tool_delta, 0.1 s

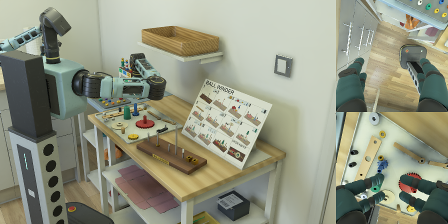R -156 710 1815, 0 100 -2, 89 -1 -45, 27, tips 19 -22 109, 19 21 109, -19 21 109, -19 -21 109. L -676 574 1992, 0 100 0, 81 0 -58, 112, tips 19 66 131, 19 -66 131, -19 -66 131, -19 66 131. Base. Camera 1620, 0 40 92, 100 0 0

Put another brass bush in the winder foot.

R528469528501501507501t500500500i500500500m500500499r500500499 L500500500500500500500 B500500500
